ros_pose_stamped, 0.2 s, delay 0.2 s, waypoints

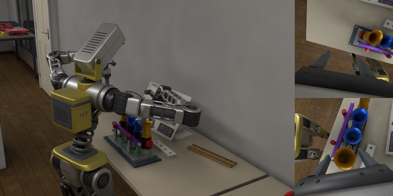R 324 -128 224, -9 48 -87, 98 18 -1, 86. L 382 261 319, 0 0 -100, -28 -96 1, 80. Base. Camera -974 -1186 931, 73 60 -33, 64 -77 2
right_pose: {position: {x: 0.3237, y: -0.1279, z: 0.2243}, orientation: {x: -0.620, y: -0.743, z: -0.159, w: 0.196}}
right_gripper: {position: 0.0859}
left_pose: {position: {x: 0.3824, y: 0.2608, z: 0.3194}, orientation: {x: 0.990, y: -0.142, z: -0.002, w: 0.003}}
left_gripper: {position: 0.0802}
base: {forward: 0.0000, left: 0.0000, turn_left: 0.000}

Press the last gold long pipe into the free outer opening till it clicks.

right_pose: {position: {x: 0.3229, y: -0.1310, z: 0.2406}, orientation: {x: -0.545, y: -0.829, z: -0.068, w: 0.106}}
left_pose: {position: {x: 0.3825, y: 0.2609, z: 0.3193}, orientation: {x: 0.990, y: -0.142, z: -0.002, w: 0.003}}
